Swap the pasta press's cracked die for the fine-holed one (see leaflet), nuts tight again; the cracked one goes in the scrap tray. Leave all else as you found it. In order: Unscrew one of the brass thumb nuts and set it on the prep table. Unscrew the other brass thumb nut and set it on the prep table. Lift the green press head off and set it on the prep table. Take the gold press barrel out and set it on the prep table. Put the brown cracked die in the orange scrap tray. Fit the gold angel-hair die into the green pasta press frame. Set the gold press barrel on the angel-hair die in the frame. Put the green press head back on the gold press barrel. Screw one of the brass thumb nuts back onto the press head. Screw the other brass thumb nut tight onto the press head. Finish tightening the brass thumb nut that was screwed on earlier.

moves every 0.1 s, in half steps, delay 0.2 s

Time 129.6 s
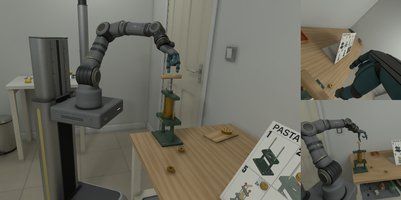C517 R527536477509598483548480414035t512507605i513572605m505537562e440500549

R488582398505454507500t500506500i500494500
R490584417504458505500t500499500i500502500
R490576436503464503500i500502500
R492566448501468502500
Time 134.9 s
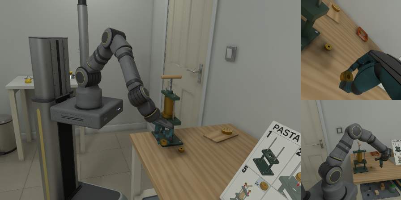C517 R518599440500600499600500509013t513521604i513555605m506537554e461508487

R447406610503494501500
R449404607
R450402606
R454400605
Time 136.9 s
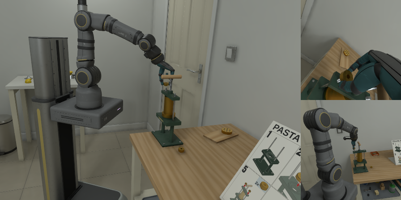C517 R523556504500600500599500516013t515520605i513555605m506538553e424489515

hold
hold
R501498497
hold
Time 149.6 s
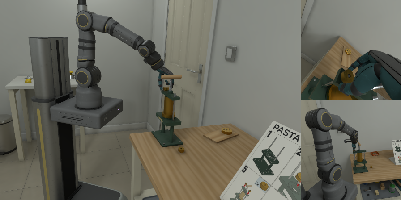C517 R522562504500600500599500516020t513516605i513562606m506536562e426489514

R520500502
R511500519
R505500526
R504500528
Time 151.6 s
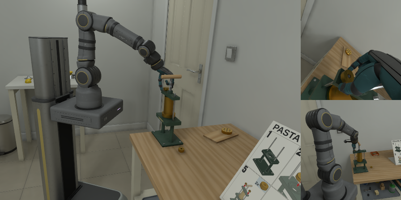C517 R523562504500600501599500516020t513517605i513562606m506536562e426489514

R445444489500488500500t500492500i500508500
R408458479501478502500
R383484463501470502500
R380508447501464502500
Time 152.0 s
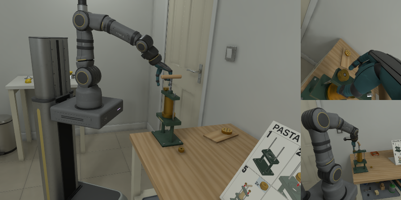C517 R518556503500600500598500520030t513510605i513569606m506536562e422489515

R406536425500462500500
R442558406500464500500
R486574393501470502500
R520582389501478502500
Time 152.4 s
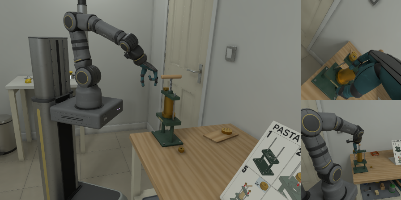C517 R500557494500600500593499538032t513509605i513570606m506536562e411490517

R545586393499482503500
R560590398498486501500
R569592406497488499500
R576596416497490499500
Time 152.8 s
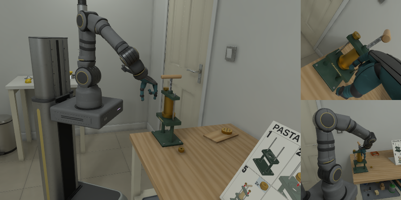C517 R503570477499600501587500550032t513509605i513570606m506536562e428489510

R584600430497492499500
R591602447499494498500
R597604464
R601604479499498498500
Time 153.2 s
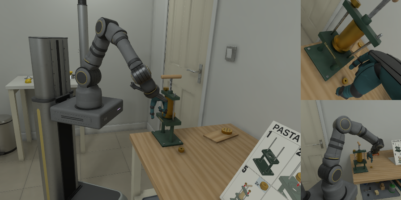C517 R515585464499600500584501555032t513509605i513570606m506536562e452497500

R604604493
R602600500
R584592504
R559576505
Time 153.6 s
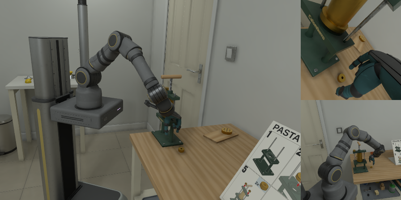C517 R531602460499600500582501557032t513509605i513570606m506536562e467510492

R534550505
R516526503
hold
hold
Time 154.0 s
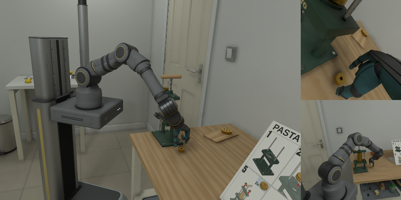C517 R541614461499600500583501557032t513509605i513570606m506536562e475522488

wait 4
R500498500
hold
hold
R498512501t500506500i499496500
R499528503
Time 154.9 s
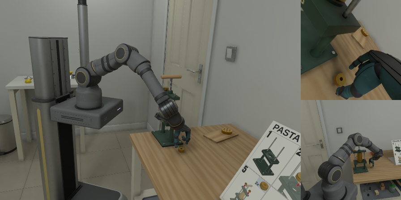C517 R541615461500600500583500556032t513509605i513570606m506536562e475523488

R499538503t500506500i500496500
R500538500t500505500i500494500
Rt500504500i500494500
R500514500t500504500i500493500
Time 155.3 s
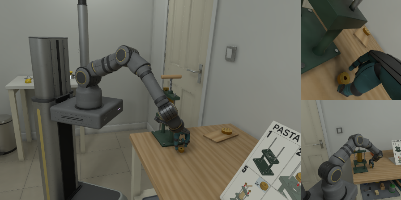C517 R541619461500600500583500556024t513514605i513566606m506536562e476525488

R500504500t500505500i500493500
Rt500505500i500493500
Rt500505500i501493500
Rt500503499i501495499
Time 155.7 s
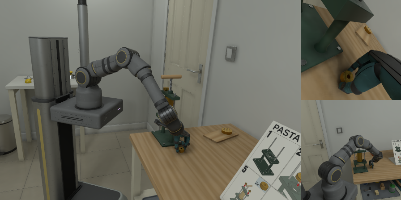C517 R541621461500600500583500556015t513519605i513558606m506536562e476527487

Rt501509497i502489496m500500499
Rt501516495i502484494m500500497
Rt501518495i502483494
Ri502484495m500500497
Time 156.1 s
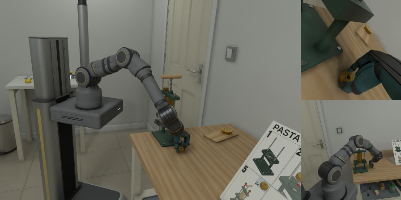C517 R541621461500600500583500556013t513520605i513555605m506537562e476527487

R500484500m500500497
R500460500
R499426503500504500500t502517495m500500497
R496394506500508500500
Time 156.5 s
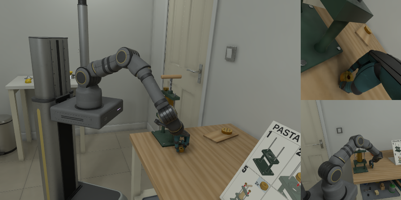C517 R541620461500600500583500556013t513521604i513555605m506537558e476527487

R491372512500512500500
R490362514500516500500m500500498
R486360515500518500500e452422551
R487360517501520502500
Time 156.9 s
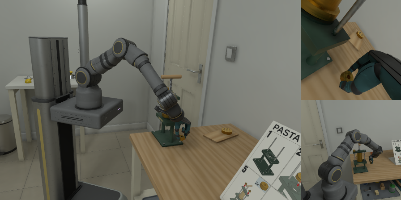C517 R540604462500600500585500552012t513521604i512555605m506537555e472517491

R487358517503518501500m500501499
R490358519503518501500
R488360521500514500500
R486362526500512500500
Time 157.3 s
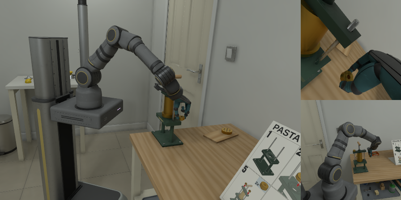C517 R538581465500600500590500543012t513521604i512555605m506537553e464505499

R478372540500512500500
R469386562500510500500
R464426568500508500500
R471478557501506502500
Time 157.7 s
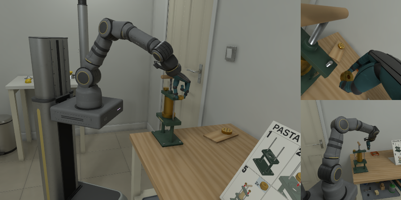C517 R536559470500600500593500536013t513521604i512555605m506538553e454497504

R481512536
R491520518
hold
hold
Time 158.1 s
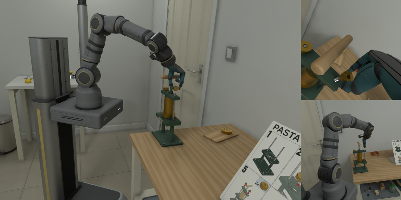C517 R531555479500600500594500533013t513521604i512555605m506538553e444492509

hold
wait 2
R502508499
R503516501
R503520501499500498500
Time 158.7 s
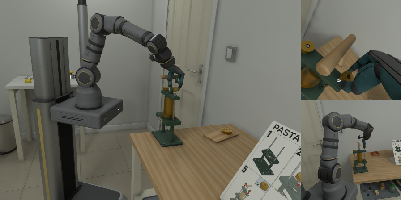C517 R531556479499600500594501533013t513521604i512555605m506538553e443492509

R502520499
R502518499
R502516499t500516495
hold
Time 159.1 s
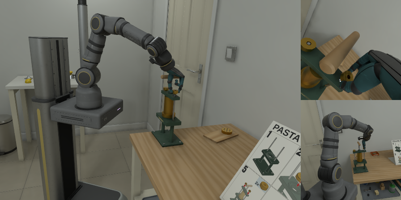C517 R531559480500600500594500533013t513521604i512555605m506538553e444492509

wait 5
R501502497
hold
hold
hold
Rt500508499i501492498
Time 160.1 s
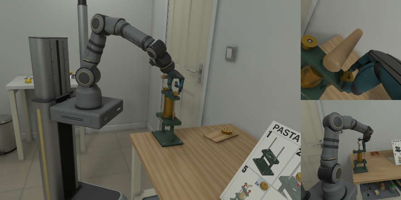C517 R531561480500600500594500533013t513521604i512555605m506538553e445492509

R501502497500498500500t499500500i500499500
Rt500499500i500501500
R502502499502500499500t500499500i500502500
R509502507t500498500i500502500
R519502517t500498500i500503500
R524502526t500496500i500505500m500499503
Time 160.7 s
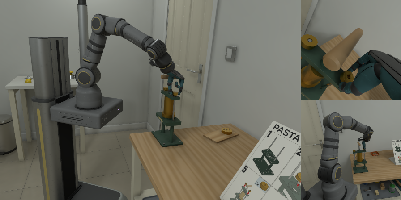C517 R532561479500600500594500533016t513518604i512557606m506538553e445492509

R527502529m500499506
R532502525m500499506
R538502516t502507500m499500505
R539502501500500500500t500511500m499500504
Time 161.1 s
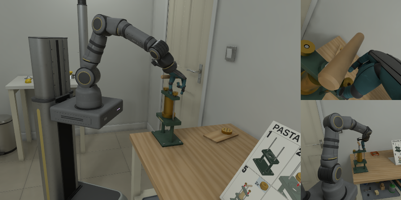C517 R535561483500600501594500533031t513506605i512562606m506536558e447493509

R537502485t497514499
R525500468t494513499
R512500456t491511499
R493500456t490505499
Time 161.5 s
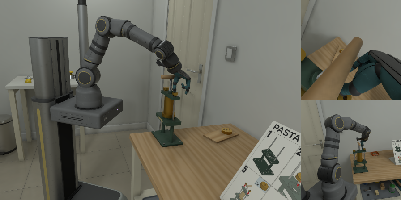C517 R540561484500600501594500533024t521513604i512563606m505536562e450494509

R477502464t491499500
R466502482t494495500
R464500500t498492501
R470500517t501493501
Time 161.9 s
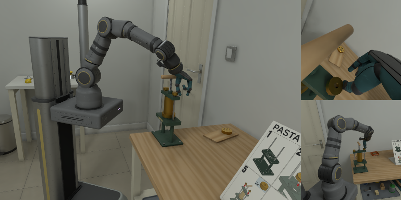C517 R539562478500600501594500533014t509523603i512563606m505536562e452495507

R478500529t503493501
R494500536t506494501
R507500538t509497501
R524500532t511502501
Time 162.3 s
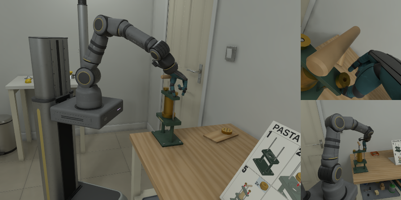C517 R534562480500600500594499533024t504513604i512563606m505536562e447493508

R534500520t511507501
R540500505t508512500
R536500487t502516500
R525500470t497515499e533514497
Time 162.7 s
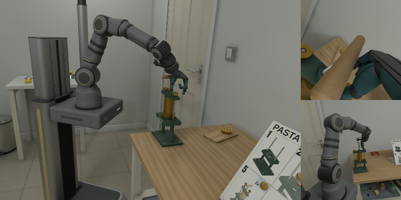C517 R537562484500600501594500533033t517503605i512563606m505536562e447493509

R511500458t495511499
R496502457t493506500
R479502463t491500501
R467502480t490494501
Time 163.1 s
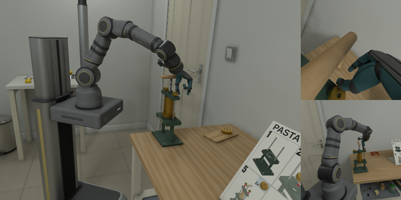C517 R541561481500600501594500533014t521523603i512563606m505536562e452495509

R463502496t492489501
R465502516t496486502
R475502530t500486502
R490500537t505488501
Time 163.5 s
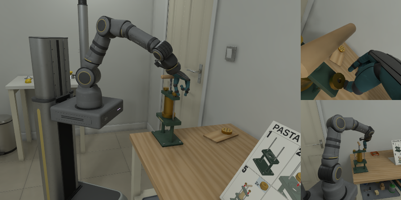C517 R537562478500600500594500533013t507524603i512563606m505536562e451495508

R507500538t508493501
R523500530t511499501
R534500520t510505501
R539500503t508511500
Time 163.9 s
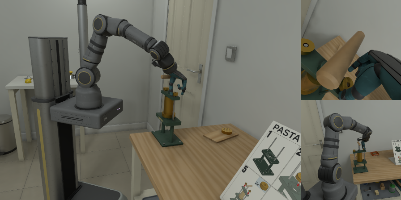C517 R535562483500600501594500533033t507504604i512563606m505536562e447493509

R536502487t503515500
R525500470t498517500
R511500458t495513499
R495502455t490510499
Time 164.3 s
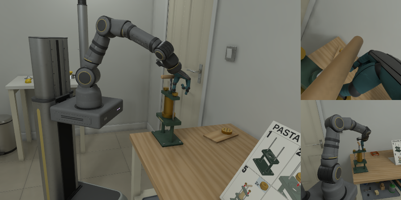C517 R540562484500600501594500533028t523509604i512563606m505536562e450494510

R480502462t488502500
R467502480t489496501
R463502496t491491502
R465502516t496488502
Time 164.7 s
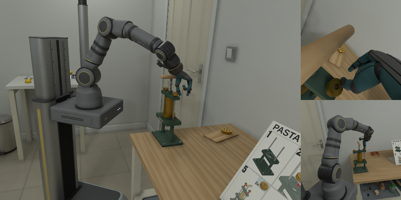C517 R539562478500600501594500533010t515527602i512563606m505536562e452495508

R476502529t500487502
R492502537t505489501
R507500538t509493501
R523500530t511499501
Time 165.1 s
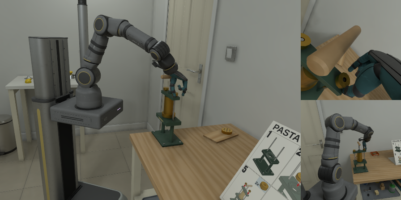C517 R535562480500600500594499533023t503514604i512563606m505536562e448493508

R534500520t512505501
R537500504t509511501
R537502489t504516500
R526500472t498518500
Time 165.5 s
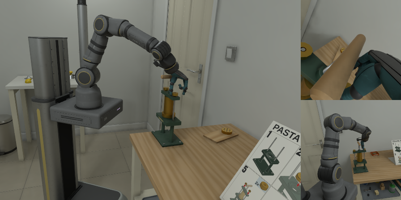C517 R538562484500600501594500533036t518501604i512563606m505536562e449494509

R513502459t495515499
R495502455t490511499
R480502462t489503499
R467502480t489496500
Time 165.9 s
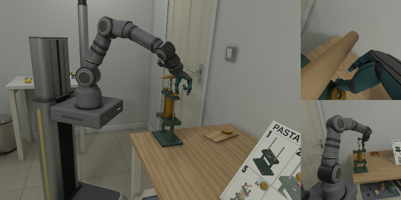C517 R541562481500600501594500533015t522522603i512563606m505536562e452495509

R461502497t492491501
R462502520t496488502
R468502530t500487503
R473500520t505488502
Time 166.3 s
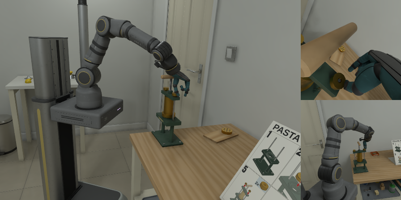C517 R536562478500600500594500533012t507525602i512563606m505536562e450494508

R477500502t509493502
R483500489t510498501
R491500486t505503500
Rt501505500
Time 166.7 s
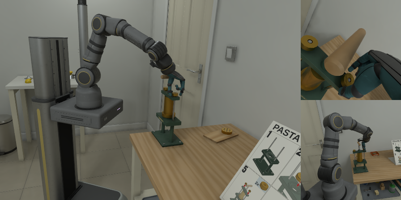C517 R532562480500600501594499533026t510511605i512563606m505536562e445492509

Rt500505500
hold
hold
R513498483
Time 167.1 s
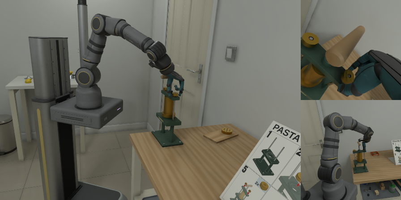C517 R531562479500600501594500533022t513515605i512563606m505536562e445492508

R527498469498500501500
R545500471
R555500487
R539500508
R513500519
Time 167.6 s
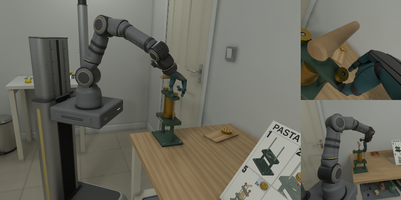C517 R535562476500600500594500533021t513516605i512563606m505536562e449494507

R489500517
R475498509
R472500510t502500500
R473498514t504499500
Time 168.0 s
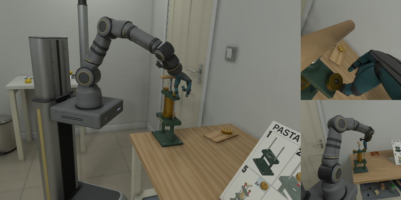C517 R538562478500600500594500533020t510517604i512563606m505536562e451495507

R478500522t506499500
R482500527
R483500529t509501500
R482498521t509504500
